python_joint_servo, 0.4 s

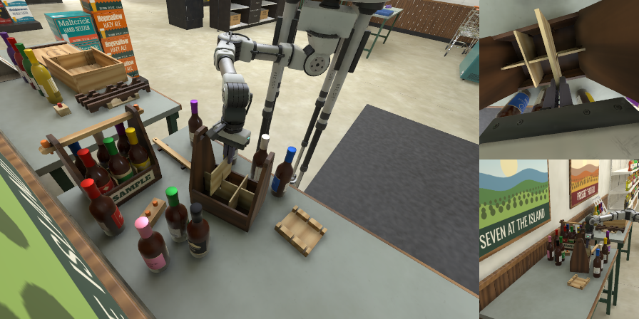R joints 74 95 -91 100 -89 84 38, 734 -211 169, 9 -2 -100, -20 -98 0, 4. Torso joints 672. Base. Camera 1233 -78 667, -71 -13 -69, -26 96 9
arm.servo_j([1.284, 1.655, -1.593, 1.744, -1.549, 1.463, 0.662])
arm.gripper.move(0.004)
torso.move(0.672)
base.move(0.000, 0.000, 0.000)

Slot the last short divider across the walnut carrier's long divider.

arm.servo_j([1.220, 1.642, -1.621, 1.639, -1.505, 1.514, 0.616])
arm.gripper.move(0.000)
